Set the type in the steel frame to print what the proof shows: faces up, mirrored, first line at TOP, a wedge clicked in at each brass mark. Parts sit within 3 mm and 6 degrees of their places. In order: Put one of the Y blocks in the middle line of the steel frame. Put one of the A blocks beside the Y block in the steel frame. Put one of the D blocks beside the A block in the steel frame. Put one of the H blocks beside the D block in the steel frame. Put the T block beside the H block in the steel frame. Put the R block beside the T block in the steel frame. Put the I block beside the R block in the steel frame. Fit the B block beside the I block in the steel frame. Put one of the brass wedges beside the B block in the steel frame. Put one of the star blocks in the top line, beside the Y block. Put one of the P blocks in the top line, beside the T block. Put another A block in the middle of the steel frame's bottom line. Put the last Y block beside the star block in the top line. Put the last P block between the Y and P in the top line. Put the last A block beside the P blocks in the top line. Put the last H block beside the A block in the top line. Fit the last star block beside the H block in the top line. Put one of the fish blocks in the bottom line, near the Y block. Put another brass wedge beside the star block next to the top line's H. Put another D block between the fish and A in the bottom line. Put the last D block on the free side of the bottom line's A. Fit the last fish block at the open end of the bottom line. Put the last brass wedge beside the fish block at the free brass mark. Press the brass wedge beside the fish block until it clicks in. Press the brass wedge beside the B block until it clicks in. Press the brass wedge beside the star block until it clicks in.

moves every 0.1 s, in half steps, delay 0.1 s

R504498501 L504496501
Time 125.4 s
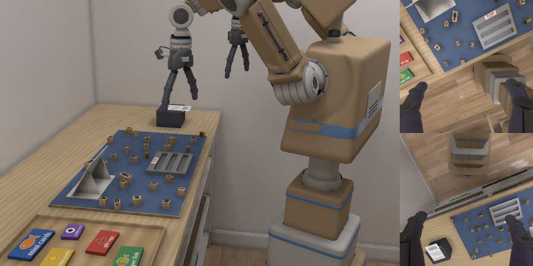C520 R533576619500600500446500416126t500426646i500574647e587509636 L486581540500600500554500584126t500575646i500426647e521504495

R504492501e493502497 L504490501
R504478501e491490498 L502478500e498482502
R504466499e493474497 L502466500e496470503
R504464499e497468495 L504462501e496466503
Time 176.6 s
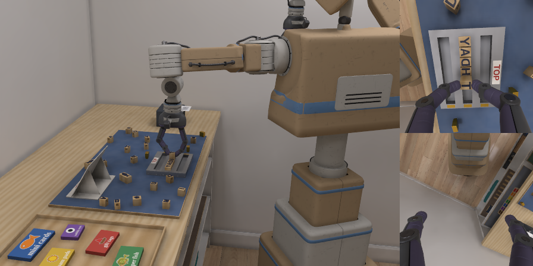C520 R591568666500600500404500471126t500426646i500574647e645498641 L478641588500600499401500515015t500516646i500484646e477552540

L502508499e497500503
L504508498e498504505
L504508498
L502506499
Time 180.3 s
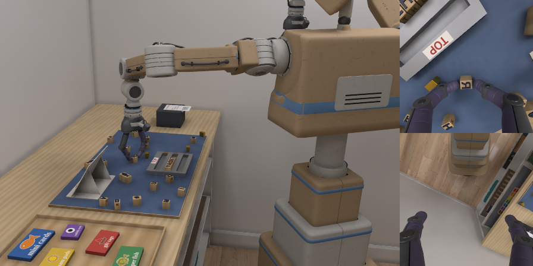C520 R591568666500600500404500471126t500426646i500574647e645497641 L444647592499600499431499428020t500518646i500482647e473555552

Lt500495500i500505500
L504494498t500499500i500503499
L504486498t500496498i500508497
L504478498t500493497i500513495
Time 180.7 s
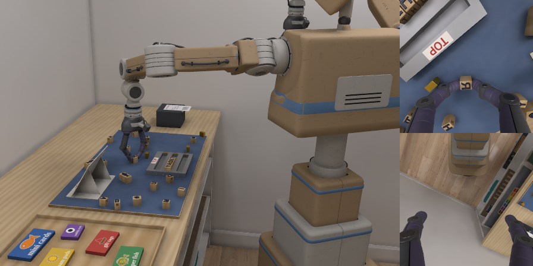C520 R591568666500600500404500471126t500426646i500574647e645497641 L444646592499600499430499428017t500517646i500483647e473555552

L513470499500508500500t500491496i500513495
L528464498500520500500t500491497i500513495
L551466501500538500500
L572474500500556500500t500491497
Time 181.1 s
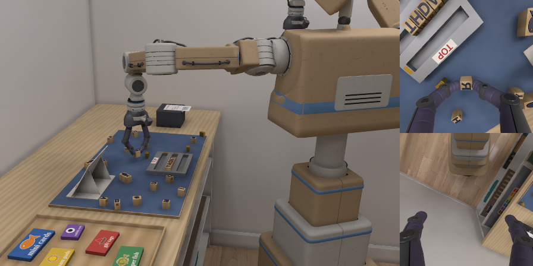C520 R591568666501600500404500471126t500426646i500574647e645497641 L452639592498600500417498444015t500516646i500484647e474552548

L591486498499570498500
L603494499499578498500
L597500500499574498500
L581502500501564497500
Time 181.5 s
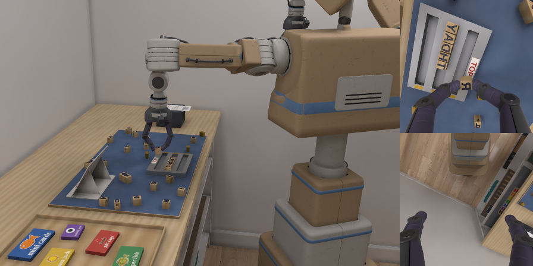C520 R591568666501600500404500471126t500426646i500574647e645497641 L472638592498600500400498496015t500516646i500484647e475549544

L559500499501546497500
L537498499499526498500
L519498498499512498500
hold
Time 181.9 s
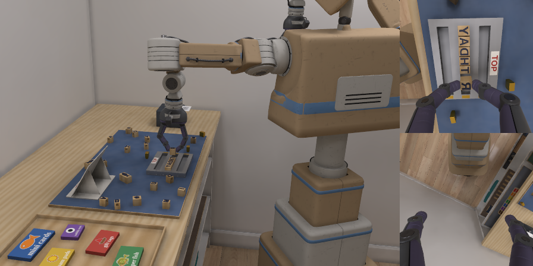C520 R591568666501600500404500471126t500426646i500574647e645497640 L479639592499600500401499514015t500516646i500484647e475549544

hold
hold
L502498499
L500500500500502500500
L500504500
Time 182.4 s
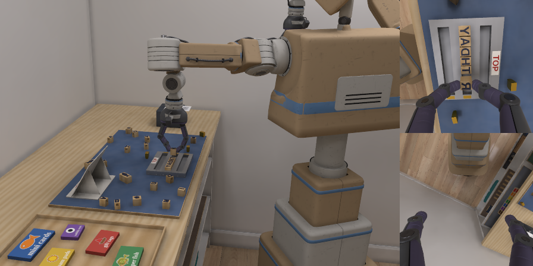C520 R591568666500600500404500471126t500426646i500574647e645497641 L479639592499600500401499515015t500516646i500484647e475549544

L502506499
L504506498
L504508498
L504508498
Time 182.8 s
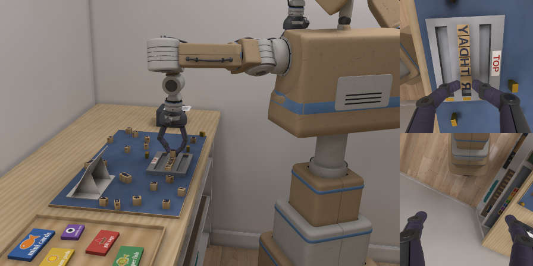C520 R591568666500600500404500471126t500426646i500574647e645497641 L478641592499600500401499515015t500516646i500484647e475550544

L502506499
L502506499
L502506499
L504508498
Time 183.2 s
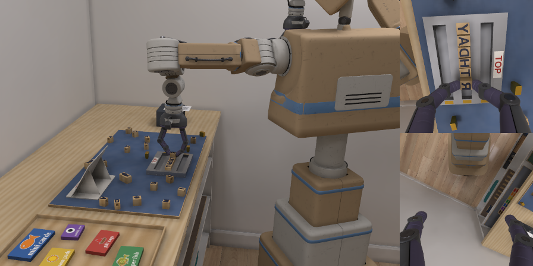C520 R591568666500600500404500471126t500426646i500574647e645497641 L478644592499600500401499515015t500516646i500484647e475551545

L504508498
L502504499
hold
hold
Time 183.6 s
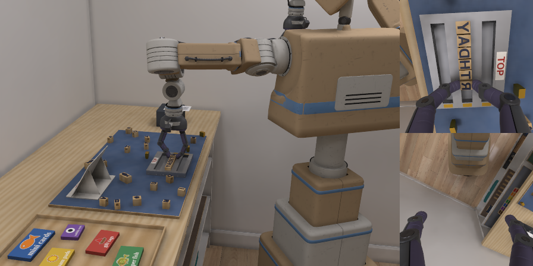C520 R591568666500600500404500471126t500426646i500574647e645497641 L478645592499600500401499515015t500516646i500484647e474551546

Lt500493498i500510497
L504494498t500498499i500503499
Lt500501500i500499500
Lt500503500i500497500
L502496499t500505500i500495500
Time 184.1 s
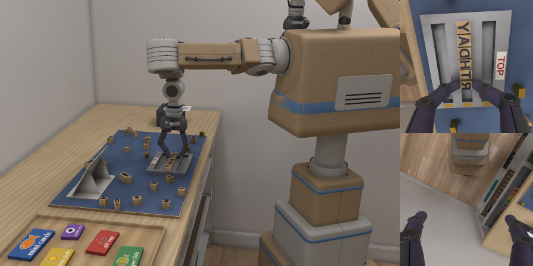C520 R591568666500600500404500471126t500426646i500574647e645497641 L479645592499600500401499515020t500518646i500482647e475551545

L502492499t500509500i500491500
L502480499t500507500i500493500
L503470497t500504500i500496500
L506468484
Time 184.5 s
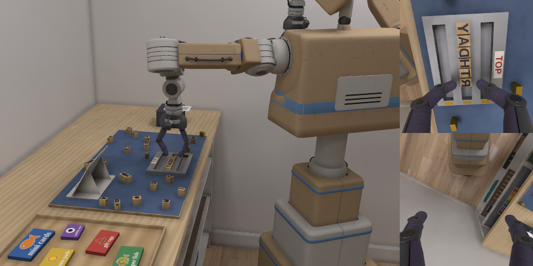C520 R591568666500600500404500471126t500426646i500574647e645497641 L478642592499600500401499515034t500526646i500475647e475550544

L507470468500504500500e514486467
L511478438500508500500e527474439
L516488409500510500500
L520496385500512500500
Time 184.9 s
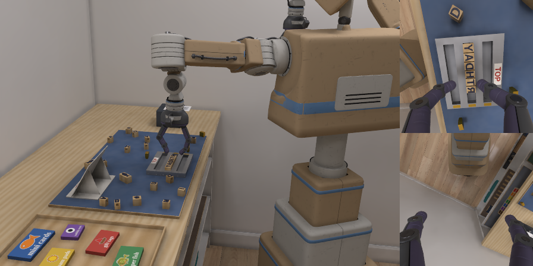C520 R591568666500600500404500471126t500426646i500574647e645497641 L480637579499600500402499520034t500526646i500475647e481543532

L522502374499514498500
L524508368501516497500e593462409
L522512371502516499500e596478421
L521512383500514500500e586486439
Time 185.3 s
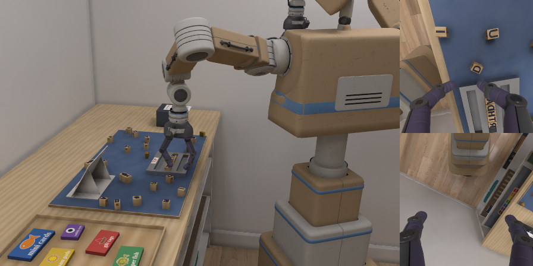C520 R591568666501600500404500471126t500426646i500574647e645498640 L486640548500600501405499532034t500526646i500475647e501534512

L518510400500512500500e567482463
L513506428500510500500e540474486
L508500455e514474502
L505496478498502501500
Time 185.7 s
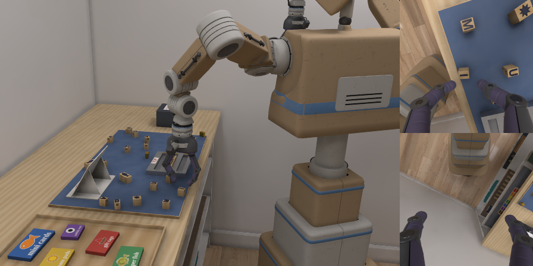C520 R591568666500600500404500471126t500426646i500574647e645498641 L488642535500600501407500538034t500526646i500475647e511529507

hold
hold
L502498499
L502500499t500495500i500506500
L500514500500496500500e480506509
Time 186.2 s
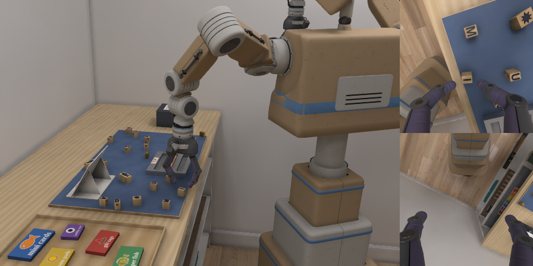C520 R591568666500600500404500471126t500426646i500574647e645498641 L488642534500600500407500538034t500526646i500475647e511529507

L498526501500490500500t500495500i500506500e466508518
L500522500t500495500i500506500
L502512499t500495500i500506500
Lt500495500i500506500
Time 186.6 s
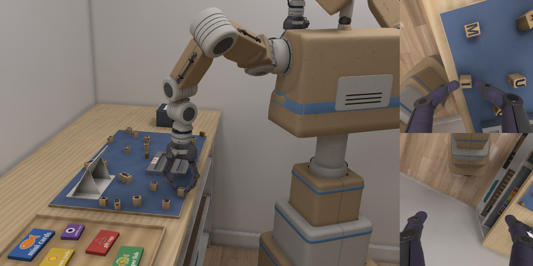C520 R591568666501600500404500471126t500426646i500574647e645498641 L487647534500600500406500534020t500519646i500482647e507530509

Lt500495500i500501500
L502498499t500497499i500506498
L502498499t500494497i500511495
L502488499t500492496i500516493
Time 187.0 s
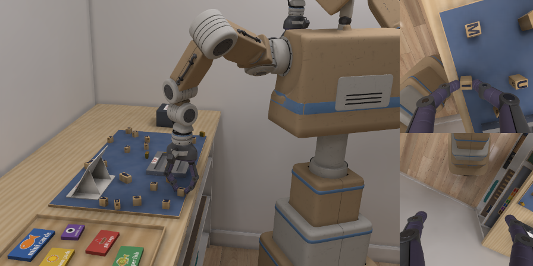C520 R591568666500600500404500471126t500426646i500574647e645498641 L487647534500600500406500534016t500517646i500484647e507531509

L503478501i500514494e494476516
L501470513498498501500t500491497e487466524
L497466532500496500500
L492468565500494500500
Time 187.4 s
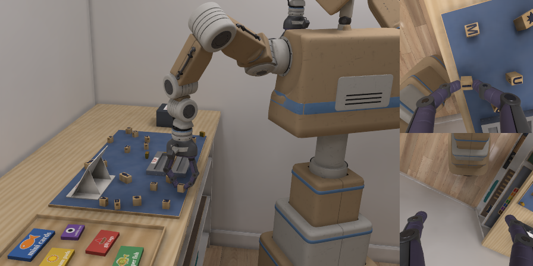C520 R591568666500600500404500471126t500426646i500574647e645497641 L487642536500600500406500533015t500517646i500485646e505525513

L490476595500492500500
L488486618500490500500
L484492635502488499500
L483498642500486500500
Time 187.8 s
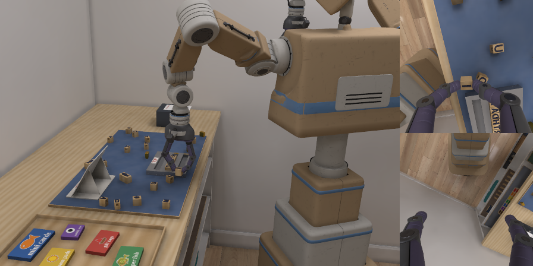C520 R591568666500600500404500471126t500426646i500574647e645497641 L484638559500600499404500527015t500516646i500485646e490528526

L483502642500486500500e418580586
L487502625503488501500e439586578
L488498609503490501500
L493498576501494502500
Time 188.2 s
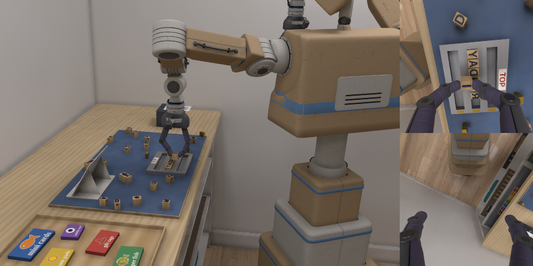C520 R591568666500600500404500471126t500426646i500574647e645497641 L480639591501600500401501516015t500516646i500485646e476545543

L496498544501496502500
L499496522
hold
hold
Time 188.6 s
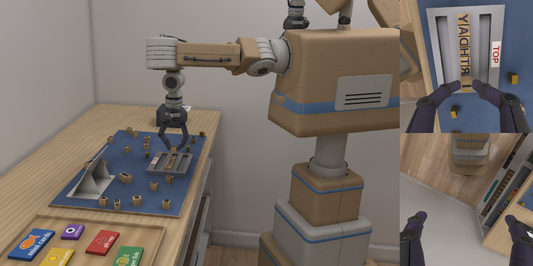C520 R591568666500600500404500471126t500426646i500574647e645497641 L479639597500600500401500515015t500516646i500485646e474550548

hold
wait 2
L503500497
L505504496
L504506498
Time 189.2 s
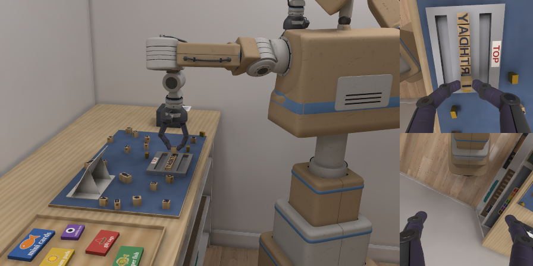C520 R591568666500600500404500471126t500426646i500574647e645497641 L479640596500600500401500515015t500516646i500485646e474550548

L502506499
L502508499
L504508498
L504508498
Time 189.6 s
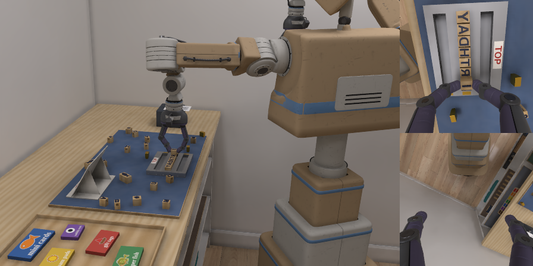C520 R591568666500600500404500471126t500426646i500574647e645497641 L479642596500600500401500515015t500516646i500485646e474551549

L502508499
L502508499
L504506498
L504506498
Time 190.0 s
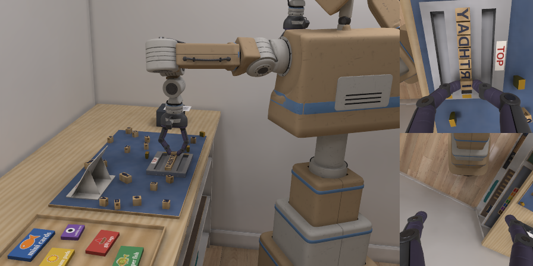C520 R591568666500600500404500471126t500426646i500574647e645497641 L479644596500600500401500515015t500516646i500485646e473551549

L502506499
L502504499
hold
hold
L502498499t500493497i500510497
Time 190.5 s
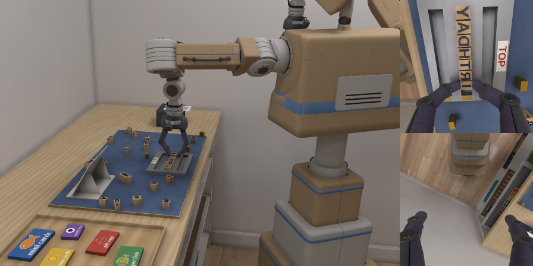C520 R591568666500600500404500471126t500426646i500574647e645498640 L479646597500600500401500515015t500516646i500485646e473552549

Lt500498499i500503499
Lt500501500i500499500
L504496498t500503500i500497500
Lt500505500i500495500
L502494499t500509500i500491500
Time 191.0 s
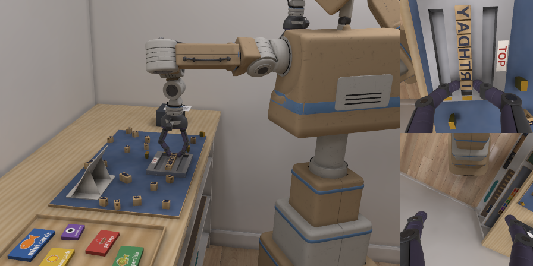C520 R591568666500600500404500471126t500426646i500574647e645498640 L479645597500600500401500515021t500519646i500482646e473552549

L502482499t500507500
L503468497498498501500t500504500i500495500
L499466487500492500500
L492470473500484500500
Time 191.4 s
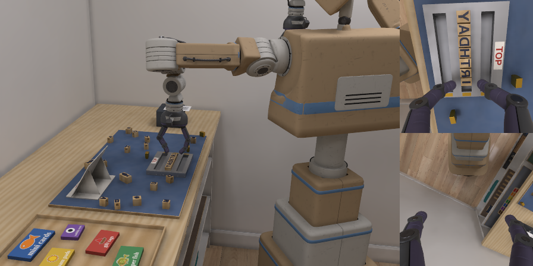C520 R591568666500600500404500471126t500426646i500574647e645497641 L479641595500600500401500512034t500526646i500475647e474549548

L481478449500468500500
L471486427500452500500
L462492407500440500500e536446444
L458496398499432498500
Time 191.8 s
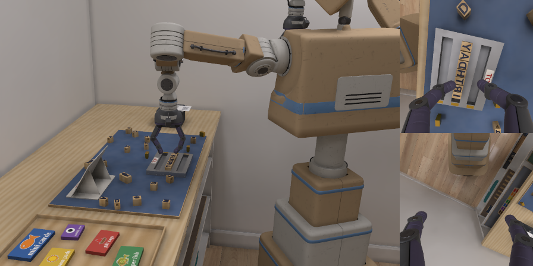C520 R591568666500600500404500471126t500426646i500574647e645497641 L471638578500600499404500471035t500526646i500475646e480538537

L455498393500428500500
L456498395500430500500
L455500391500428500500
L455504391500428500500
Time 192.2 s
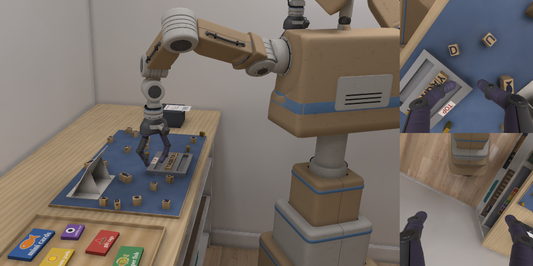C520 R591568666500600500404500471126t500426646i500574647e645498641 L462638557501600500428501430035t500526646i500475646e488530527

L455506393501428502500
L456506395499430503500e513514476
L457508392498428501500e506526480
L458508394498430501500
